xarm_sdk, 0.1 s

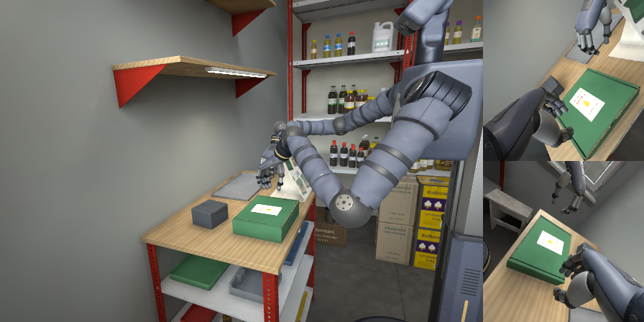R 581 -133 172, 0 -2 -100, 23 97 -2, 30, tips 15 25 124, 21 70 125, 4 70 125, -13 70 122, -27 72 109. L 516 100 196, -3 2 -100, -93 36 4, 30, tips 15 -24 124, 21 -69 125, 4 -70 125, -13 -70 122, -28 -72 109. Base. Camera 247 995 536, 39 -89 -25, -92 -39 -5
right.set_servo_cartesian([580.6, -132.7, 171.7, -178.7, 0.1, 166.7])
right.set_gripper_position(266)
right.move_thumb(15.2, 24.7, 124.0)
right.move_index(20.9, 69.7, 125.0)
right.move_middle(4.1, 69.7, 125.0)
right.move_ring(-12.8, 69.7, 121.8)
right.move_little(-27.4, 72.2, 109.4)
left.set_servo_cartesian([516.2, 99.8, 195.7, 177.9, 0.3, -111.3])
left.set_gripper_position(264)
left.move_thumb(15.0, -24.5, 124.2)
left.move_index(21.1, -68.8, 125.1)
left.move_middle(4.3, -69.7, 124.9)
left.move_ring(-12.6, -70.1, 121.7)
left.move_little(-27.7, -72.2, 109.4)
base.move(0.0, 0.0, 0.0)

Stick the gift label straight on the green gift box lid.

finish()
